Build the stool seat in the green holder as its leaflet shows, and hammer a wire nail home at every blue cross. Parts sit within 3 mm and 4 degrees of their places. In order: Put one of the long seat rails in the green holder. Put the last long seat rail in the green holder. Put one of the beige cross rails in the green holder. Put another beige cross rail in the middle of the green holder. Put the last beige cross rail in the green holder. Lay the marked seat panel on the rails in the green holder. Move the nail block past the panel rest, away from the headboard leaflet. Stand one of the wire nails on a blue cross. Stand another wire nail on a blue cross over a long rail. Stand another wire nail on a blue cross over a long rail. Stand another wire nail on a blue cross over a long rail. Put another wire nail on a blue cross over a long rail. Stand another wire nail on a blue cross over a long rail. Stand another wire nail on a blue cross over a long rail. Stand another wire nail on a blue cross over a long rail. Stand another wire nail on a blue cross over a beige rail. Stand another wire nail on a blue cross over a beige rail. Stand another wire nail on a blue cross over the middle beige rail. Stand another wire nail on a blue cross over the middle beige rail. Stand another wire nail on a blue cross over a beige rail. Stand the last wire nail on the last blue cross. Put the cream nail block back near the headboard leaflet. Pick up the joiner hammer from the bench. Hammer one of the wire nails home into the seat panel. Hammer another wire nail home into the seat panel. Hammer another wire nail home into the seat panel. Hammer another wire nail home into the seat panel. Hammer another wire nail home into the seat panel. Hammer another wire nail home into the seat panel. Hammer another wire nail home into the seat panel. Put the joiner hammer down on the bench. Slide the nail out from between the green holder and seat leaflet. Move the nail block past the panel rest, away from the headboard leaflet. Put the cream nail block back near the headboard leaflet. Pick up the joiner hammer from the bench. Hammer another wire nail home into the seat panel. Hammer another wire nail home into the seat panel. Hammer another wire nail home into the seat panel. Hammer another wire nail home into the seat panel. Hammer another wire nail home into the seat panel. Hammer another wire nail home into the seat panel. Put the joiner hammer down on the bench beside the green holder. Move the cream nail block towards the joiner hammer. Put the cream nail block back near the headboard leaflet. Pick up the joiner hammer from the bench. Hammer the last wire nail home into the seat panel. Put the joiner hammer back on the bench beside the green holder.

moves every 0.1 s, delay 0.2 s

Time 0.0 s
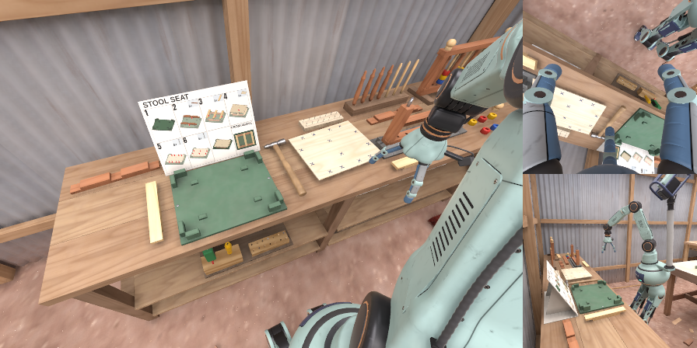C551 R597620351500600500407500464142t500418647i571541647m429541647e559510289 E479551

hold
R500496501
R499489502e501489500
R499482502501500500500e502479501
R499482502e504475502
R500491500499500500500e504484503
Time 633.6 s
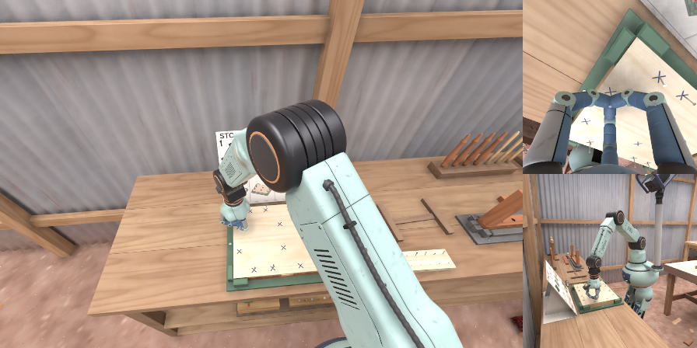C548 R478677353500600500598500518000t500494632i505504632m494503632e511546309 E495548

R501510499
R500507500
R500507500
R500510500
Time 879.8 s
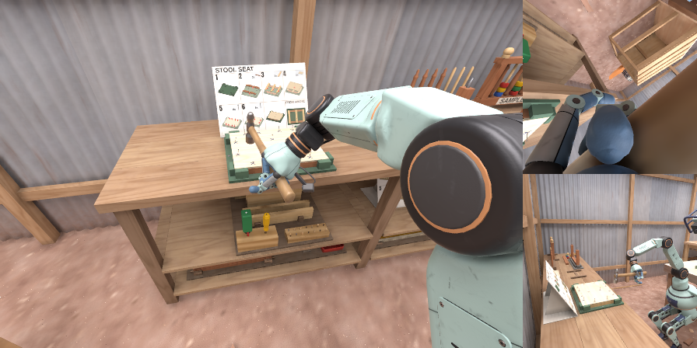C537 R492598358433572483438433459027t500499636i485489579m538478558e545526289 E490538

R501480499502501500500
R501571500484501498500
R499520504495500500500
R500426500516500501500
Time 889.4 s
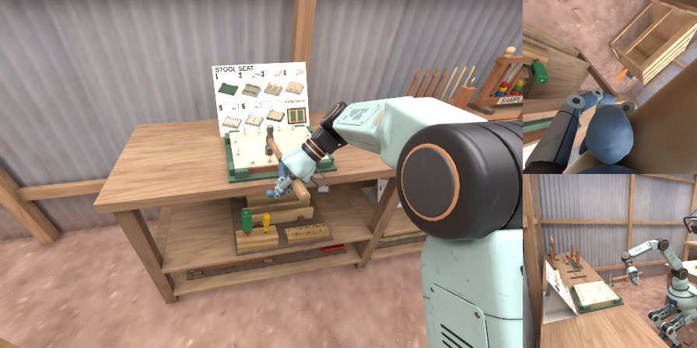C538 R503600361433572480433431473027t500499636i485490579m538478559e548529290 E490538

hold
hold
hold
hold
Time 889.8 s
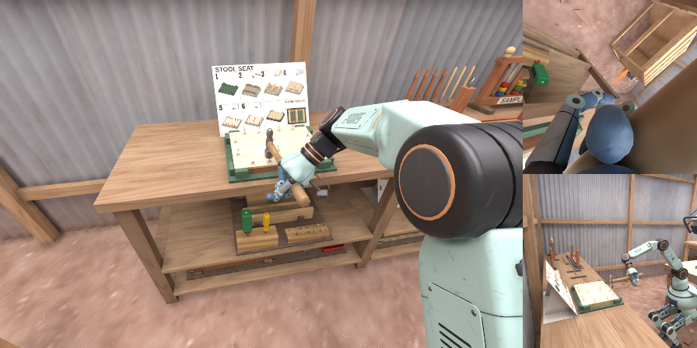C538 R503603361434572480433431472027t500499636i485490579m538478559e548529291 E490538

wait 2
R501501500
R501503500
R500502501
R500500501503500500500
hold
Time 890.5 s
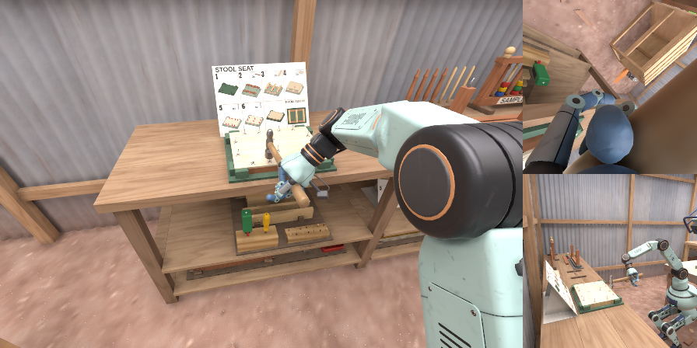C538 R503604361434572480433431472027t500499636i485490579m538478559e548529291 E490538

hold
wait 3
R500501500i531523441
R500503500
hold
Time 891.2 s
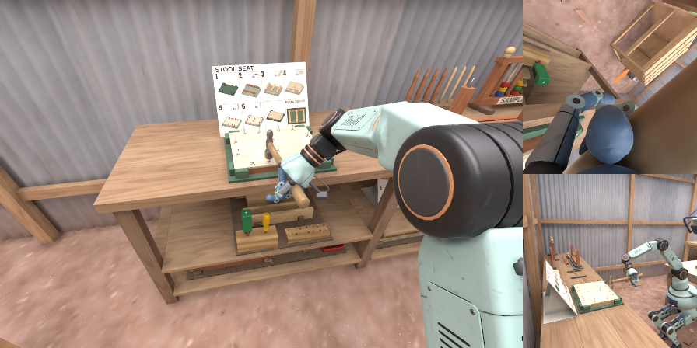C538 R503604361434572481433431472027t500499636i484490579m538478559e548529291 E490538

hold
hold
hold
hold
hold
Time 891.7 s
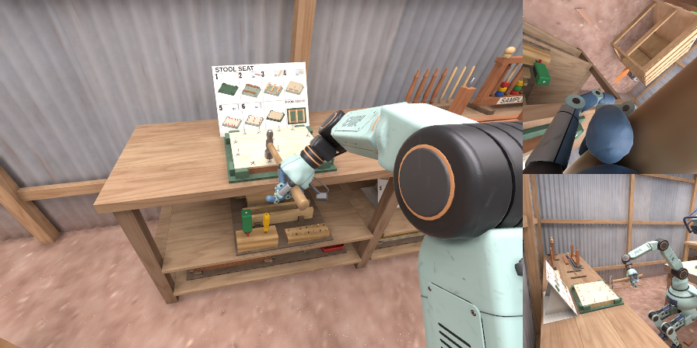C538 R503605361434573482433432471027t500499636i484490579m538478559e548529291 E490538

hold
R498446497510500500500
R497412496515500500500
R500484499502501499500
R502572507485501499500
R500522506496500500500
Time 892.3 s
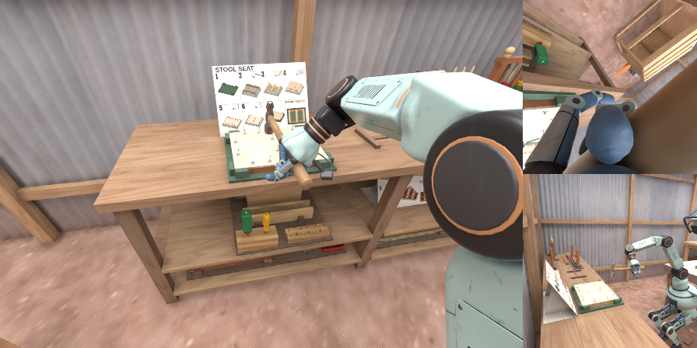C538 R502584361433574490433435464027t500499636i484490579m538478559e548522283 E490538

R498432495516499501500
R500480493507500500500
R503569505488501499500
R500524507496500500500
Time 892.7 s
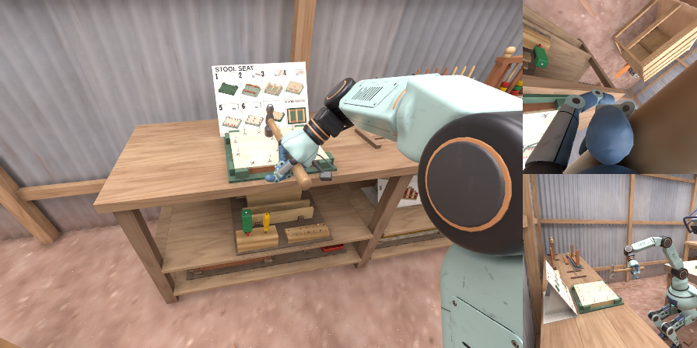C538 R502584361433574490433434465027t500499636i484490579m538478559e548523285 E490538

R499434495515499500500i530524441
R500478493506500499500
R502568504488500499500
R500523507497500500500
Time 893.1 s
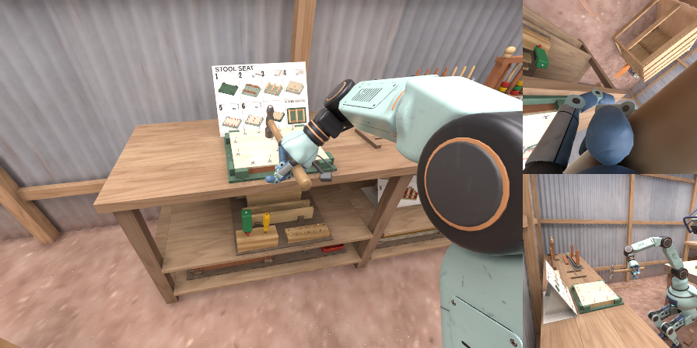C538 R502585361433574489433435465027t500499636i484490579m538478558e548524285 E490538

R499433496515500501500
R500479493505500500500
R502568504487500499500
R500523507496500500500
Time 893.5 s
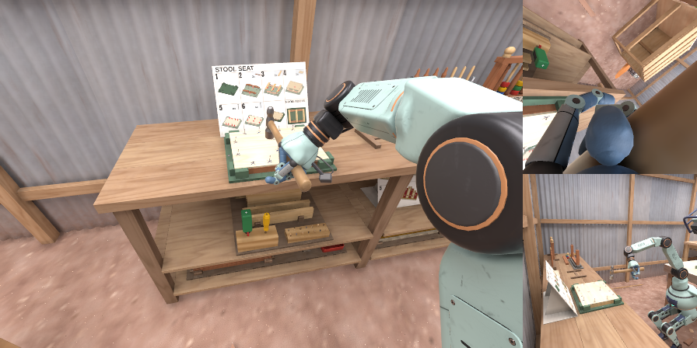C538 R502586362433574489433434465027t500499636i484489579m538478558e548524285 E490538

R499433496515499501500
R500480493504500500500m442529462
R502568504487501499500
R500522507496500500500
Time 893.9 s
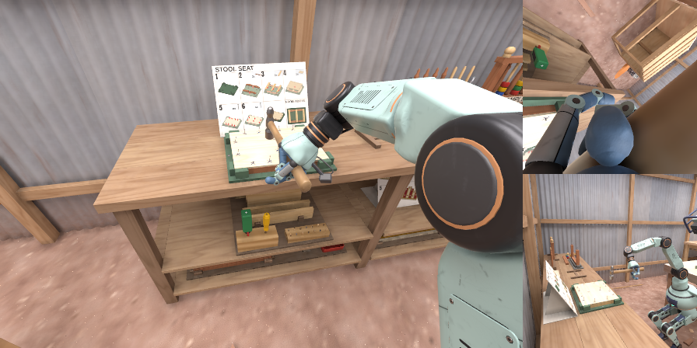C538 R502586362433573488434434465027t500499636i484489578m538478558e548524286 E490538

R499434496515499500500
R500481493504500499500
R502568504487501499500
R500524507496500500500
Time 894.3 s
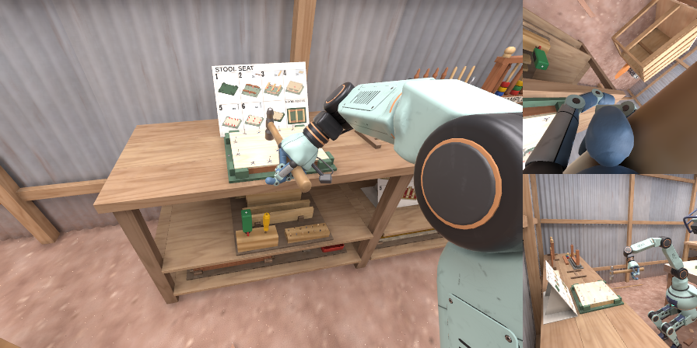C538 R502586362433574488433434466027t500499636i484489578m538478558e548524286 E490538

R499434496515499501500
R500482493504500500500
R503570504486501499500
R501539508492500500500
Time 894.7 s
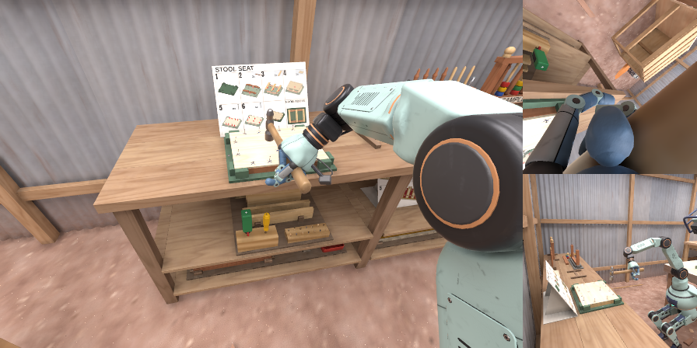C538 R502587362433573488433434466027t500499636i484489578m538478558e548524286 E490538

R499453500511499500500
R498455495
R500501501499500500500i531524442
R501524505495500500500
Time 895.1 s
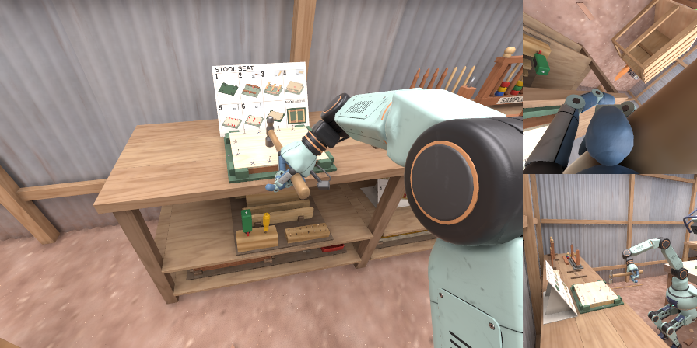C538 R502592362433573486433433467027t500499636i484489578m538478558e548526288 E490538

R501520502496500500500
R501513499
R501509500500500499500
R501505500
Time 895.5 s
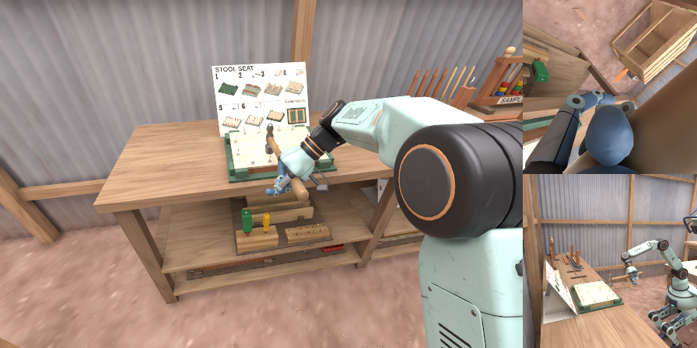C538 R502600362433572480433431473027t500499636i484489579m538478558e548529291 E490538

R500504500
R500502500
hold
hold
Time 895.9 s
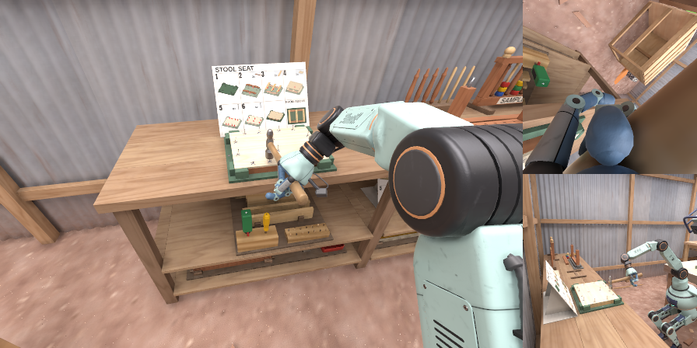C538 R502603362434572479433431474027t500499636i484489578m538478558e548531293 E490538

hold
Rm441528461
hold
hold
R501502500
R501504500
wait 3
